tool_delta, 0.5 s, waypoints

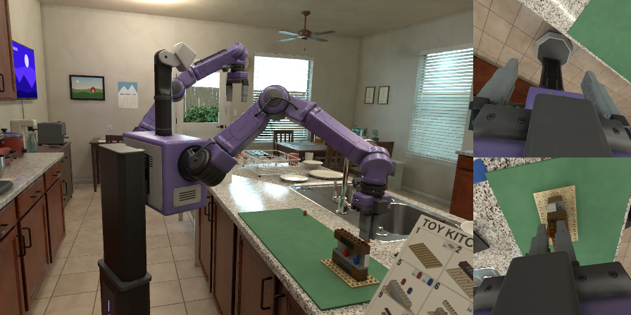R 385 368 863, 0 100 0, -95 0 -31, 14. L 0 -3 1517, 0 100 0, 66 0 -75, 94. Base. Camera 523, 1 18 98, 100 -3 0

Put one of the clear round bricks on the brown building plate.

R500501505500500500486 L500500500 B500500500
